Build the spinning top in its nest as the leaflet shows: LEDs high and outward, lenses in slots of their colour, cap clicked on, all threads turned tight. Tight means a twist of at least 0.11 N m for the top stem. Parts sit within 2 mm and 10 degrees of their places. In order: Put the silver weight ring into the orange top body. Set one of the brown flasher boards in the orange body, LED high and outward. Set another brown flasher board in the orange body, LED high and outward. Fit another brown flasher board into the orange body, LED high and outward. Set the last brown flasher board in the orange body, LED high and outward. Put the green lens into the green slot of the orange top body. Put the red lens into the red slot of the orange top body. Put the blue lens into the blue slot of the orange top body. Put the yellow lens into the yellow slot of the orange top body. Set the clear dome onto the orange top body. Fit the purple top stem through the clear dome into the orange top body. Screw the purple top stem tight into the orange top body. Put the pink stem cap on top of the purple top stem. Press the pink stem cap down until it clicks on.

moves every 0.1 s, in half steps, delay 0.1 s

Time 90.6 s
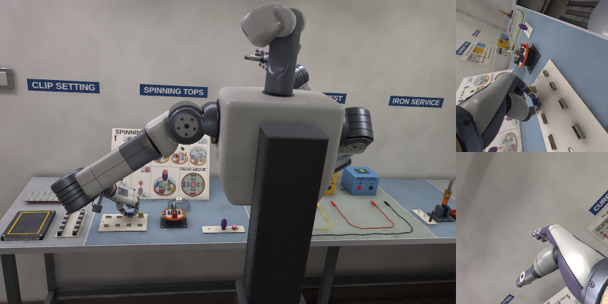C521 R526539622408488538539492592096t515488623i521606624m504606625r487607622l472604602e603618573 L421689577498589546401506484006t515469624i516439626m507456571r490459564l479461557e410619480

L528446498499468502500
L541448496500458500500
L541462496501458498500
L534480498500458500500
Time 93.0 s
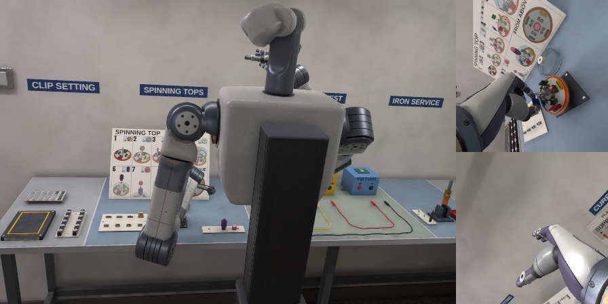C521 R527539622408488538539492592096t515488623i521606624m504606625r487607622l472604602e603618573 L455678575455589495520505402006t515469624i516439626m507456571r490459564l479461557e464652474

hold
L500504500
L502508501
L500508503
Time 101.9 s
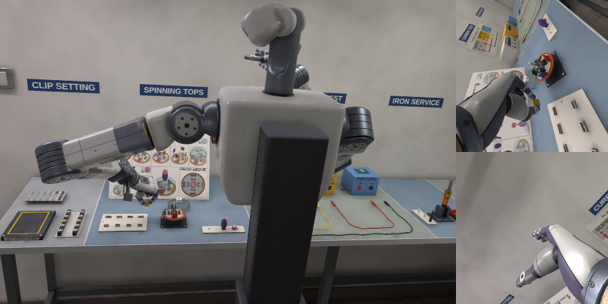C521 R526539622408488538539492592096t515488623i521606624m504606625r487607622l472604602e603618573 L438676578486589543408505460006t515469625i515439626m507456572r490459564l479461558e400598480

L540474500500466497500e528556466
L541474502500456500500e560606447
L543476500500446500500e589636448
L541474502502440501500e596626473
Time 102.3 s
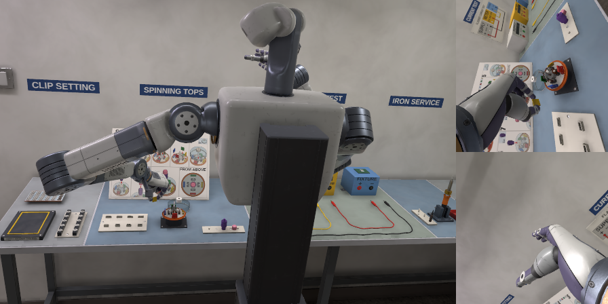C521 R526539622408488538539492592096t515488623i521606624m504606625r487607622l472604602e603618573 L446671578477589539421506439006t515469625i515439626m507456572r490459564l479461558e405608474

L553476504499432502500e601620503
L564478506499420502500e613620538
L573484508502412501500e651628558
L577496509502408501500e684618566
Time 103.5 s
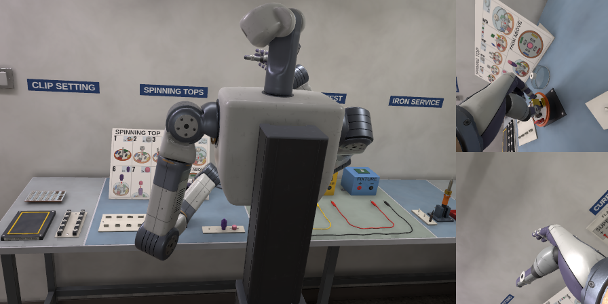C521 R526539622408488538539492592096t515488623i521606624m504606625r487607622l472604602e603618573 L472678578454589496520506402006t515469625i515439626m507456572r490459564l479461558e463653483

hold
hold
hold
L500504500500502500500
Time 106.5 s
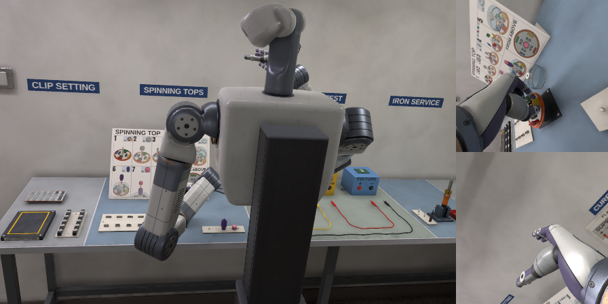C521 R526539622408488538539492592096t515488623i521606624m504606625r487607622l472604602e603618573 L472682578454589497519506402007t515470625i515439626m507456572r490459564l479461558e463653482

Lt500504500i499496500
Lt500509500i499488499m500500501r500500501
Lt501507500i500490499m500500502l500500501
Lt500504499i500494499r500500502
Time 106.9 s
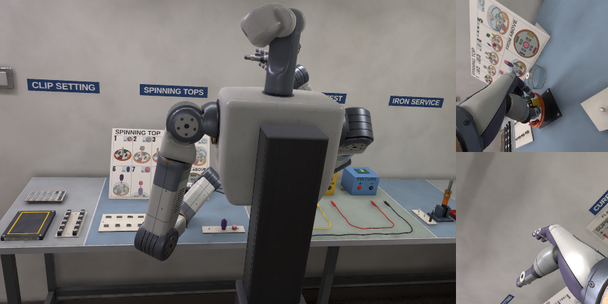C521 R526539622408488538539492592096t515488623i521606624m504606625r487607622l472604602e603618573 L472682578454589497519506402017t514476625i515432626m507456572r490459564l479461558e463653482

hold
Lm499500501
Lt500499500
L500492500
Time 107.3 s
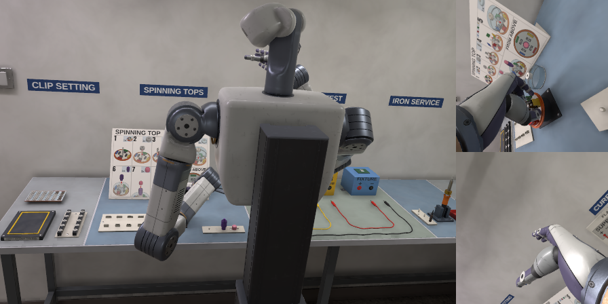C521 R526539622408488538539492592096t515488623i521606624m504606625r487607622l472604602e603618573 L472682578454589497519506402021t515478624i515428625m506456574r490459566l478461559e463653482

L500476500
L495460512502492491500
L488454529507478474500e500502540
L478460547513462455500e489498555
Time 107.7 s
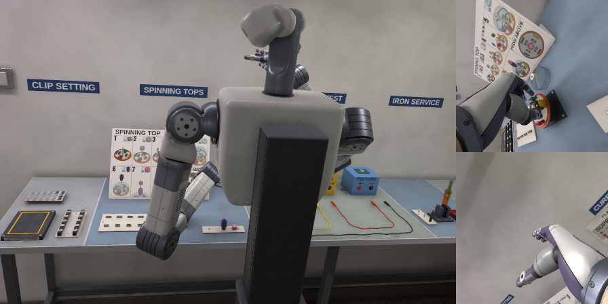C521 R526539622408488538539492592096t515488623i521606624m504606625r487607622l472604602e603618573 L471676580458591496523506403020t515477624i515428625m506456574r490459566l478461559e464653483

L471472557522448442500e484496552
L470488561530442436500e485496532
L471498560540440436500e492498509
L474510554545442443500e498500493
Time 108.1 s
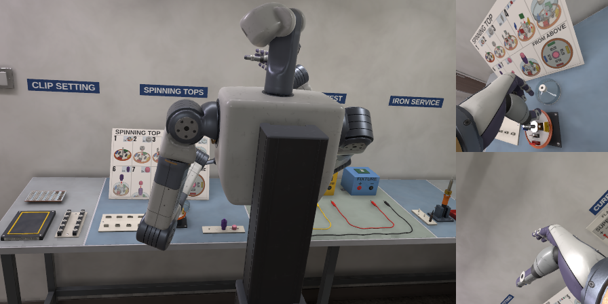C521 R526539622408488538539492592096t515488623i521606624m504606625r487607622l472604602e603618573 L467672592499600505558505419020t515477624i515428625m506456574r490459566l478461559e461653493

L478522550545446455500e499502483
L483530538535460469500e505502483
L490532523519480485500e509502487
L498526509507492495500e508502491
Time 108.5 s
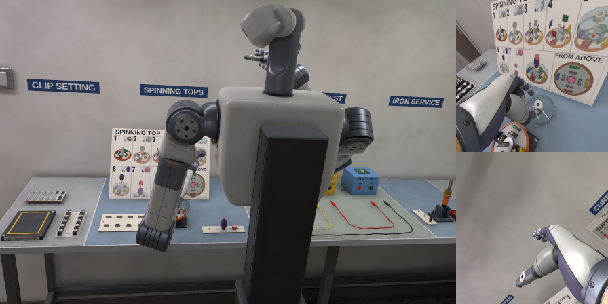C521 R526539622408488538539492592096t515488623i521606624m504606625r487607622l472604602e603618573 L464677603521591536583503445020t515477624i515428625m506456574r490459566l478461559e462653491

hold
L501502498502500501500
L500500500
hold
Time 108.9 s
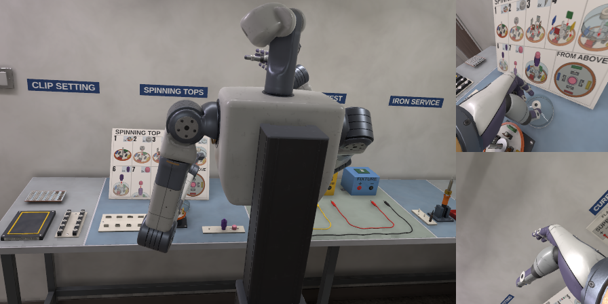C521 R526539622408488538539492592096t515488623i521606624m504606625r487607622l472604602e603618573 L464678603520590538584504445020t515477624i515428625m506456574r490459566l478461559e462653490

hold
L499514502
L500528503
L502532501
L500526500
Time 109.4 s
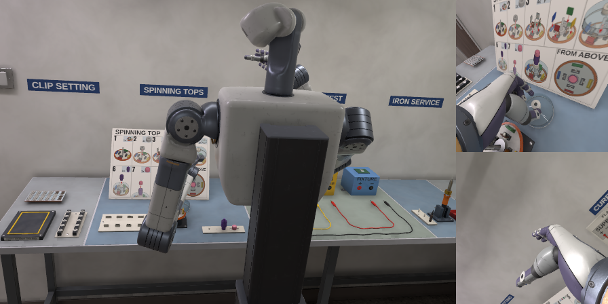C521 R526539622408488538539492592096t515488623i521606624m504606625r487607622l472604602e603618573 L464681603520591537584504445020t515477624i515428625m506456574r490459566l478461559e462653490

L500516500
hold
hold
Lt500501500
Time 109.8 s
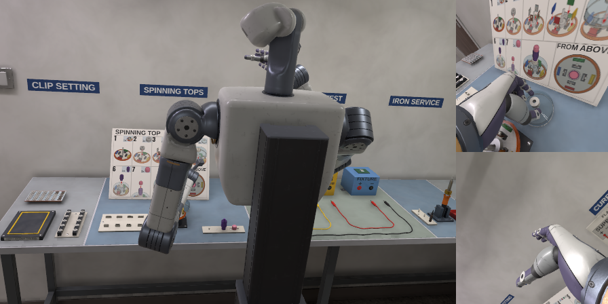C521 R526539622408488538539492592096t515488623i521606624m504606625r487607622l472604602e603618573 L464685603520590538584504445020t515477624i515428625m506456574r490459566l478461559e463653489

Lt500496500i500505500
hold
Li500505500
Lt500496500i500505500
Li500501500
Lt499496500
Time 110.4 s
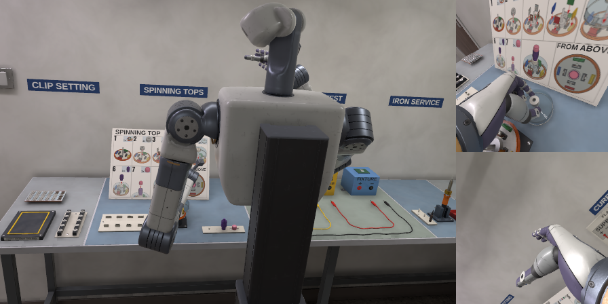C521 R526539622408488538539492592096t515488623i521606624m504606625r487607622l472604602e603618573 L464685603520590538584504445014t516473624i515433626m506456574r490459566l478461559e463653489

Lt499495500
hold
Lt499495500i500501500
Lt499494500
Lt499494499
Lt499493499
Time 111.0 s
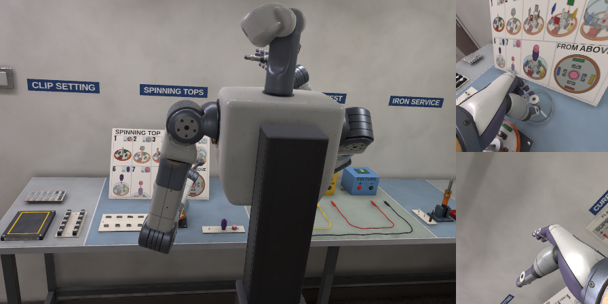C521 R526539622408488538539492592096t515488623i521606624m504606625r487607622l472604602e603618573 L464684603520590538584504445011t516470625i515430626m506456574r490459566l478461559e463653489

Lt499493499
Li500503499
Lt499494499
Lt499494499
Lt499494499i500503499
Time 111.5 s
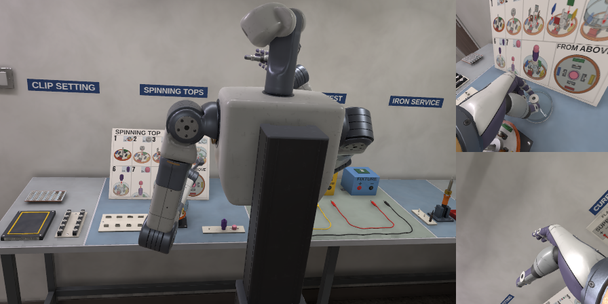C521 R526539622408488538539492592096t515488623i521606624m504606625r487607622l472604602e603618573 L464684603520590538584504445007t516465625i515428626m506456574r490459566l478461559e463653489

Lt499494499
Lt499493499i500503499
Lt499496499
Lt499494498i501508499m500500499r500500499
Lt499494497i501510498m500500497r500500497l501500497
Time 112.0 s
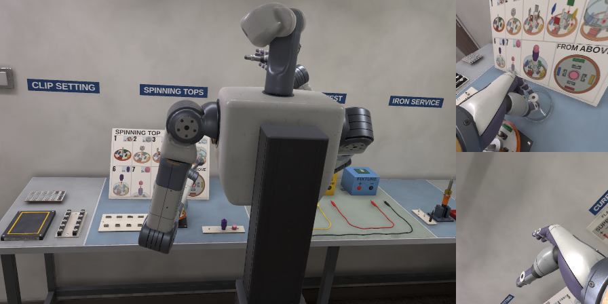C521 R526539622408488538539492592096t515488623i521606624m504606625r487607622l472604602e603618573 L464684603520590538584504445006t516462625i514426626m506456574r490459565l478461559e463653489

hold
Li501509499m500500497r500500497
Li501508499m500500497r500500497l500499498
hold
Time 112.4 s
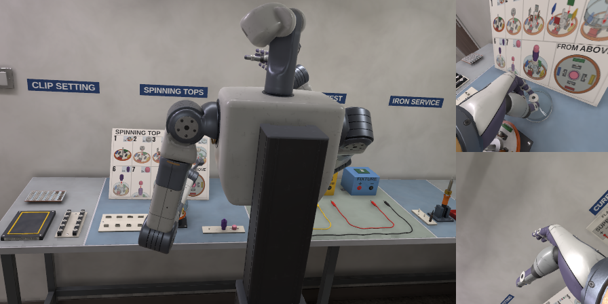C521 R526539622408488538539492592096t515488623i521606624m504606625r487607622l472604602e603618573 L464684603520590538584504445005t516462624i514427626m506456570r490460562l479461556e463653489

Lm500500497r500499498l500499498
L501498498
L500482497
L500458494t500495499i501507499
L499426486i501506499
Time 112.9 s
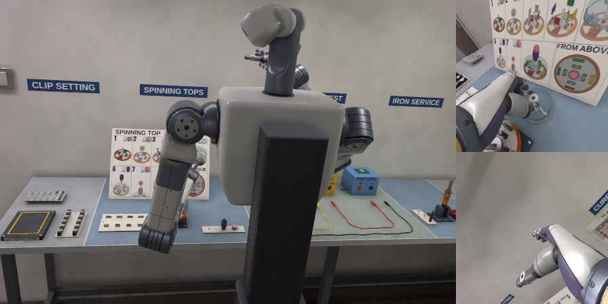C521 R526539622408488538539492592096t515488623i521606624m504606625r487607622l472604602e603618573 L464683603520591537584504445005t515462624i515428626m506456567r490459560l478459554e463653489

L501402469e484496497
L502396446m500500501l501500501
L502408425t501494498i500505499r500500501
L501434402
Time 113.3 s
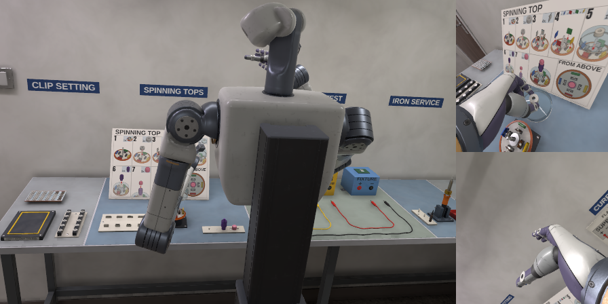C521 R526539622408488538539492592096t515488623i521606624m504606625r487607622l472604602e603618573 L464666597520590538584504445006t515463625i515428626m506456567r490459560l478459554e461653488

L500468394e487486409
L502514413i501506499e491480401
L501552442t501494498i501507499r500500499e497478415
L500560473i501506499m500500499l500500499
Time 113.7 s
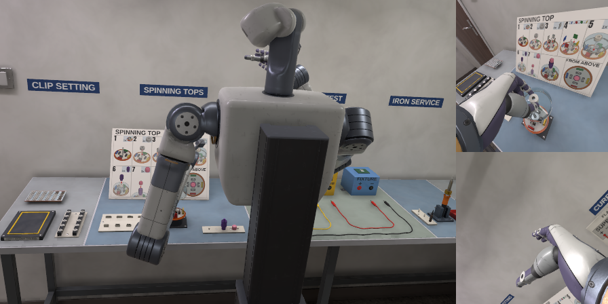C521 R526539622408488538539492592096t515488623i521606624m504606625r487607622l472604602e603618573 L464658578520590538584504445005t515462624i514427625m506456568r490459561l479459555e459650471

L501544493t502495499
L502522501m501500500
L500508500t501495499m500500501l500500501
Lt500494498i500505499r500500501
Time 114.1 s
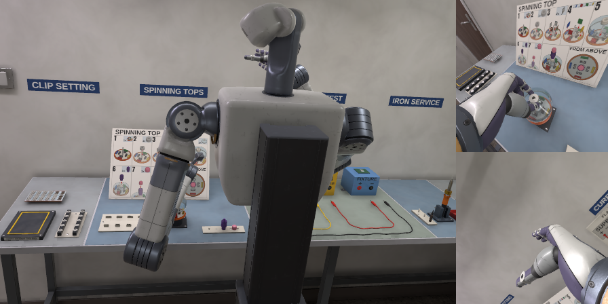C521 R526539622408488538539492592096t515488623i521606624m504606625r487607622l472604602e603618573 L465667574520590538584504445006t517463625i515428625m506456567r490459560l478459554e460648463

hold
hold
hold
L499508502
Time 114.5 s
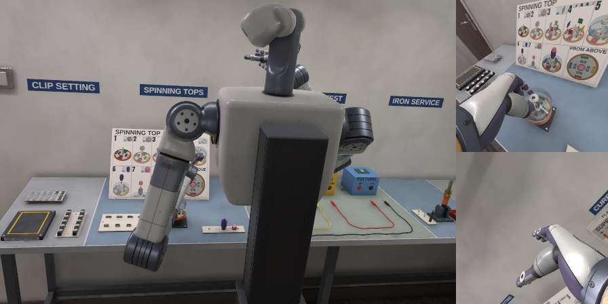C521 R526539622408488538539492592096t515488623i521606624m504606625r487607622l472604602e603618573 L464667574520590538584504445006t516462625i514427625m506456568r490459561l478459555e460648463

L499518502
L500526500
L500528500
L500526500
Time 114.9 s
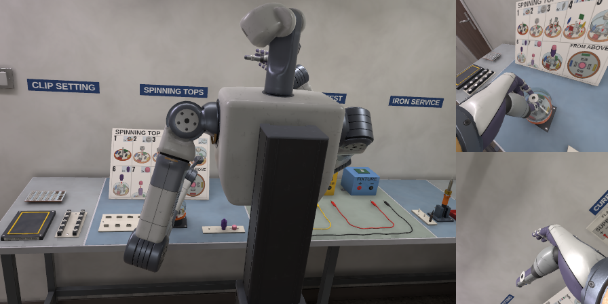C521 R526539622408488538539492592096t515488623i521606624m504606625r487607622l472604602e603618573 L464671574520590538584504445005t516462625i514427625m506456568r490459561l478459555e460648462

L500520500
L501512498
hold
L500502500
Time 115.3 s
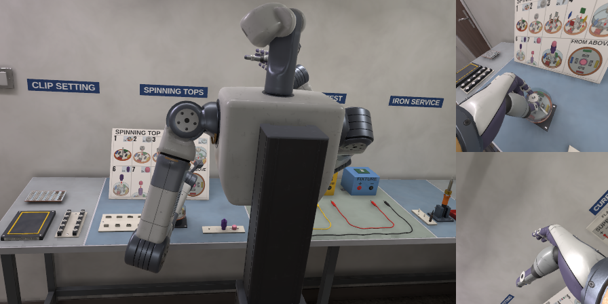C521 R526539622408488538539492592096t515488623i521606624m504606625r487607622l472604602e603618573 L464675574520590538584504445005t517462624i514427625m506456568r490459561l478459555e461648461

hold
hold
hold
Li501508499
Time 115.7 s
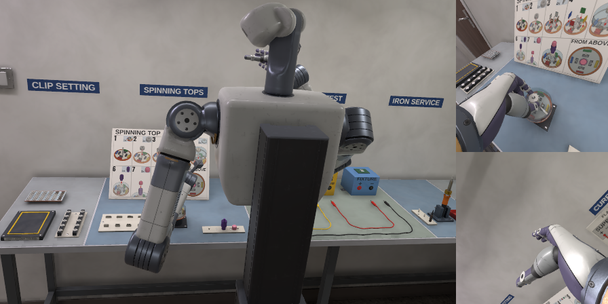C521 R526539622408488538539492592096t515488623i521606624m504606625r487607622l472604602e603618573 L464675574520590538584504445005t517462624i514427625m506456568r490459561l478459555e461648461

Lm500500499r500500499l501500499
hold
Lt500497499i501504499
Lt500499500i500499500m500500501r500500501l500500501
Lt500502500i500498500r500500501
Lt500505500i500496500
Lt499516500i500492500m500500502r500500501l500500501
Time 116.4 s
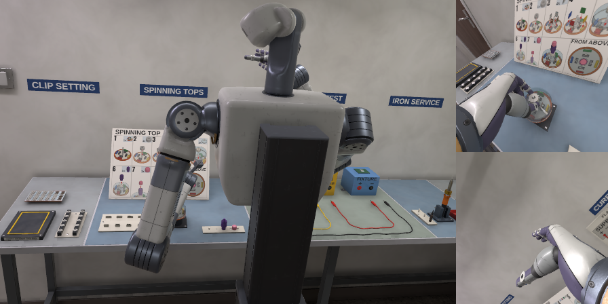C521 R526539622408488538539492592096t515488623i521606624m504606625r487607622l472604602e603618573 L464675574520590538584504445007t517462624i514425625m506456568r490459561l478459555e461648461

Lt498521500i500494500m500500504r500500502l500500502
Lt499515500i501500500m500500504r500501503
Lt499505500i501506500m500500503r500501503l500500502
L500492500i501506500m500500502r500500502
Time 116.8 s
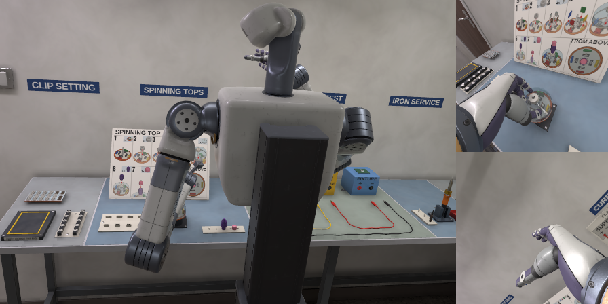C521 R526539622408488538539492592096t515488623i521606624m504606625r487607622l472604602e603618573 L464675574520591537584504445028t515481624i514419625m506456572r490459563l478460557e461648461

L500480500i500504500m500500502r500500502
L513470501492502503500t500499500l500501501e496506523
L530466500481506510500l501501502e502514547
L538466499478508513500e511518557
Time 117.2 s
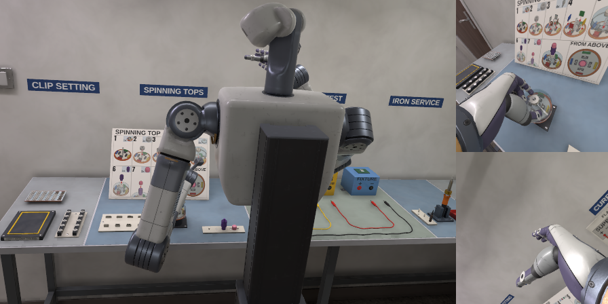C521 R526539622408488538539492592096t515488623i521606624m504606625r487607622l472604602e603618573 L465671574520591536583504445025t515481625i515425625m506457574r490460566l478460558e461648463

L533474499481506513500e513516552
L521484500488504508500
hold
hold
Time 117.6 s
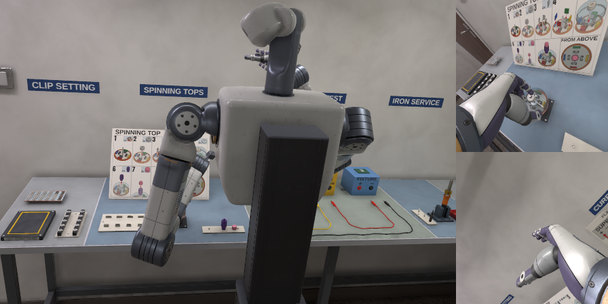C521 R527539622408488538539492592096t515488623i521606624m504606625r487607622l472604602e603618573 L471666574513596523581503441025t515481625i515425625m506457574r490460566l479461560e463651473

hold
L500500500
Lt500501500i500499500m500500501
Lt500507501i501491501m499499511
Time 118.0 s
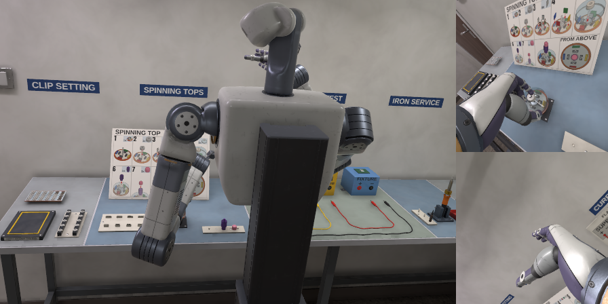C521 R526539622408488538539492592096t515488623i521606624m504606625r487607622l472604602e603618573 L471666573513597523581503441025t515481625i515425625m506457574r490460566l479461560e463651473

Lt500518501i502481501m499487533
Lt500526499i505475499m498456546
Lt500523497i507480498m501443536
Lm501458514
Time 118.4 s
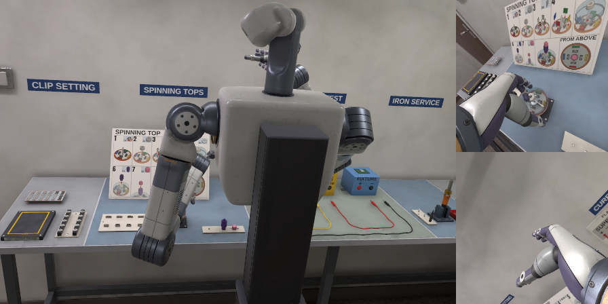C521 R526539622408488538539492592096t515488623i521606624m504606625r487607622l472604602e603618573 L471666573513597523581503441073t515503625i519401626m505429619r490460566l479461560e463651473

Li504496499m502476502
hold
Lt500501500m500495500
hold
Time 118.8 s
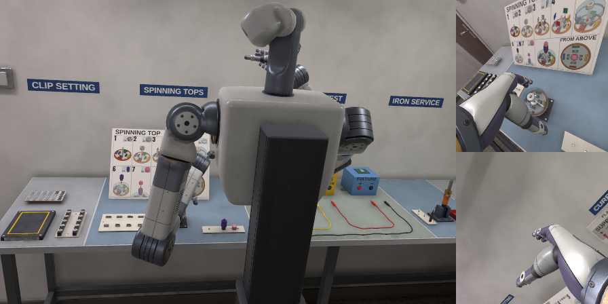C521 R526539622408488538539492592096t515488623i521606624m504606625r487607622l472604602e603618573 L471666573513597523581503441096t515512623i524395625m506394626r490460566l479461560e463651473

Lt500498501i500502501m500501500
L513500498497500500500t500483502i500512501m500512500
L534500495496502502500e508506515
L559502493490504505500t500488500i500510499m500511499e503506532
L579504492488504508500t500492499i500510499m500511499e520510541
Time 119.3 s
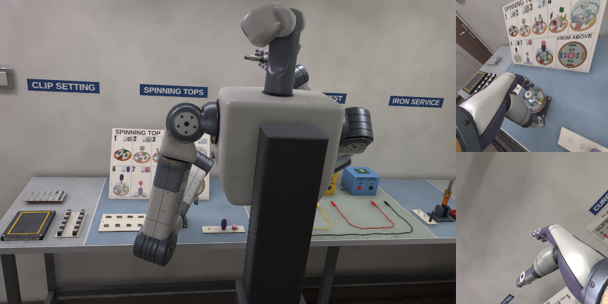C521 R526539622408488538539492592096t515488623i521606624m504606625r487607622l472604602e603618573 L476666573513597521580502440076t515497625i524407626m506405626r490460566l479461560e464652474

L590506491485504511500t500489500i500512500m500512500e545512542
L591510490484506510500t500486500i500513500m500512500e559512536
L593516488484506510500t500488500i500512500m500512500e562508533
L589522490486506509500t500491500i500507500m500512500e558506527
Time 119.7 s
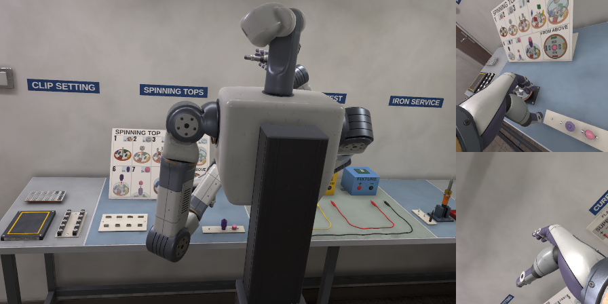C521 R526539622408488538539492592096t515488623i521606624m504606625r487607622l472604602e603618573 L494668570506599510578501437048t515484625i524422625m506419625r490460566l479461560e471654482

L580534491488504508500t500498500i500505500m500505500e552502519
L572548491489504506500t500498500i500503500m500504500
L552552492492502503500t500498499r500500499l500500499
L527546497496502502500t500495499i500503500m500503500r500500497l500500497
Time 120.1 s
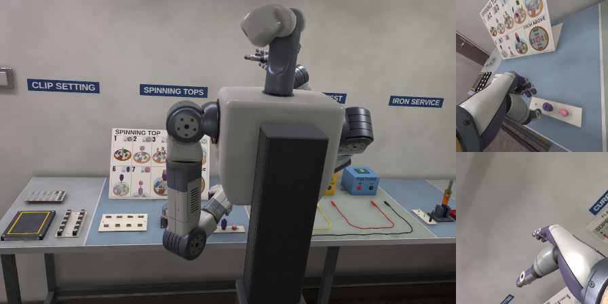C521 R526539622408488538539492592096t515488623i521606624m504606625r487607622l472604602e603618573 L510677568500600500576500435034t515478624i524429625m506429625r490460566l479461560e483654486

L506528500t500498500i500501500m500501500r499500500l500501500
L498512499t500496500i500502500m500502500r500499499l500500499
Lt500502500i500499500m500499500r500500502l500500502
L500500500t500502500m500499500l500500501
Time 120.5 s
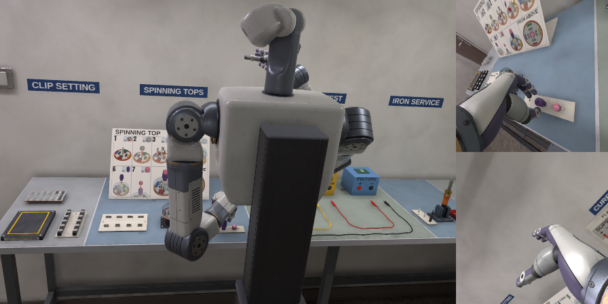C521 R526539622408488538539492592096t515488623i521606624m504606625r487607622l472604602e603618573 L511681568500600500576500434028t515474624i524431625m506431625r490460564l479461558e484654486

hold
hold
L500502500
L500514503
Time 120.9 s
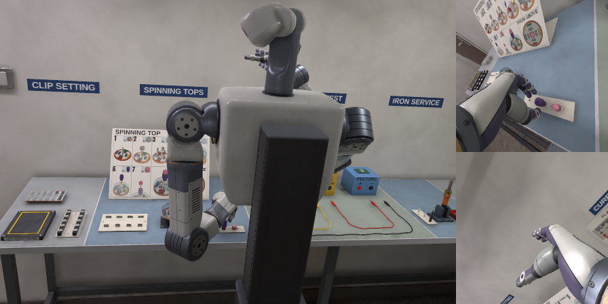C521 R526539622408488538539492592096t515488623i521606624m504606625r487607622l472604602e603618573 L511681568500600500576500434032t515476624i524430625m506429625r490460566l478461560e483654485

L500526506
L499530504
L499526502
L500516500
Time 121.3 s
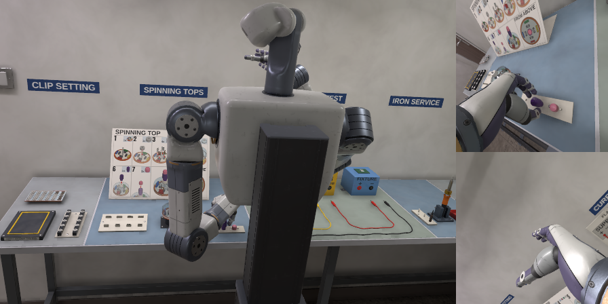C521 R526539622408488538539492592096t515488623i521606624m504606625r487607622l472604602e603618573 L511686569500600500576500434032t515476624i524430625m506429625r490460566l478461560e483654485

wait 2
L500500500
Lt500496500i500505500m500505500
hold
Lt500496500i500505500m500505500
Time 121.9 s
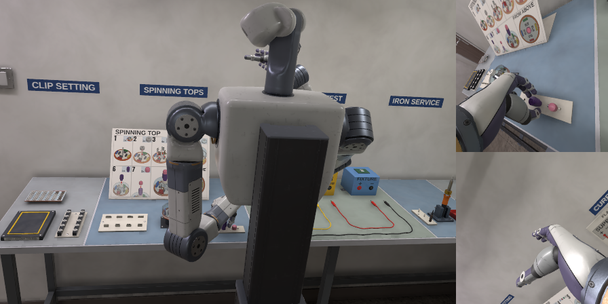C521 R526539622408488538539492592096t515488623i521606624m504606625r487607622l472604602e603618573 L511687569500600500576500434027t515474624i524432625m506432625r490460566l478461560e483654485

Lt500497500i500505500m500505500
Lt500497500i500505500m500505500
Lt500497500i500505500m500505500
Lt500497500i500505500m500505500
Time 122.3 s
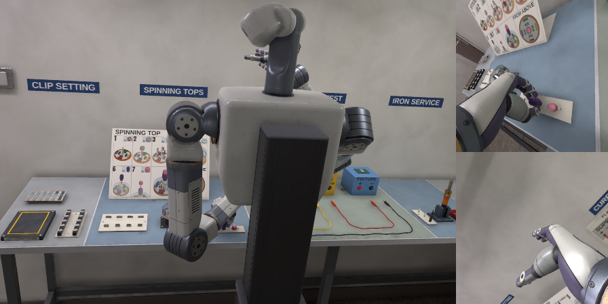C521 R526539622408488538539492592096t515488623i521606624m504606625r487607622l472604602e603618573 L511687569500600500576500434018t515471624i524438625m506438625r490460566l478461560e483654485

Lt500501500i500501500m500502500
Lt500497499i499502499m500501499r500500499
Lt501492498i499503499m500503498r500500497l501500497
Lt501491498
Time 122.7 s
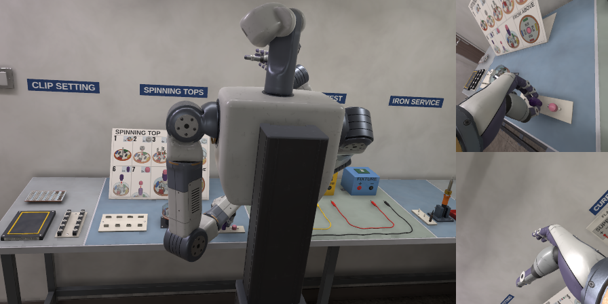C521 R526539622408488538539492592096t515488623i521606624m504606625r487607622l472604602e603618573 L511687569500600500576500434016t515471624i524440626m506440626r490460566l478461560e483654485

Li499504499m500504499r500500497
Li499505498r500500497l501500497
Lr500500497
Lm500504498r500500497l500500498
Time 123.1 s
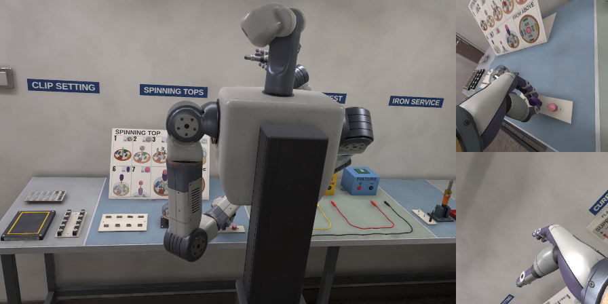C521 R526539622408488538539492592096t515488623i521606624m504606625r487607622l472604602e603618573 L511687569500600500576500434014t515469624i524440625m506440625r490460562l479461556e483654485

L500498500t500492498r500500497l500500498
L500486500
L500472500r500499498l500499498
L497458500e499500513
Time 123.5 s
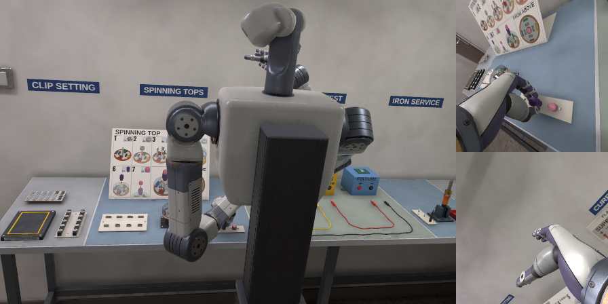C521 R526539622408488538539492592096t515488623i521606624m504606625r487607622l472604602e603618573 L511685569500600500576500434014t515469624i524440625m506441625r491460558l479461553e483654485

L490450502
L462436507r499499499l500499499
L434428511
L406432516
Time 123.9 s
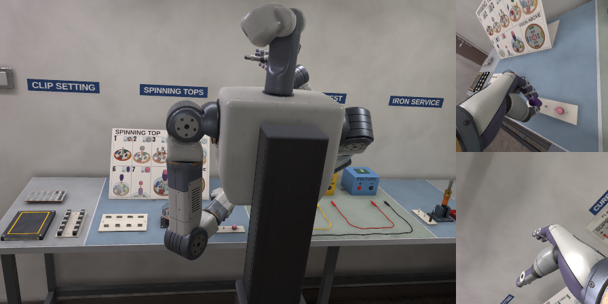C521 R527539622408488538539492592096t515488623i521606624m504606625r487607622l472604602e603618573 L508676569500600500576500434014t515469624i524440625m506441625r490459557l479460552e482654487

L389442520r500498499l500499499e440498522
L379454519e430496519
L375464521e428494512
L383480517e435490501
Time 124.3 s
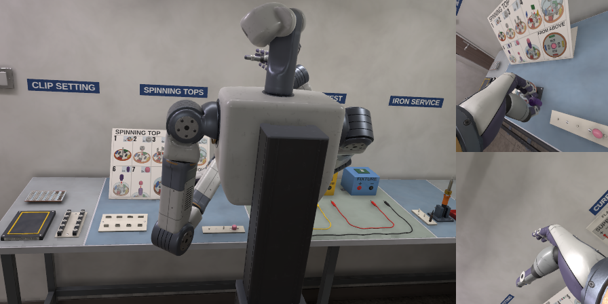C521 R526539622408488538539492592096t515488623i521606624m504606625r487607622l472604602e603618573 L487663573500600500575500434014t515469624i524440625m506440625r490457556l478458551e471654491

L396492518
L424506513
L455516506
L482512503
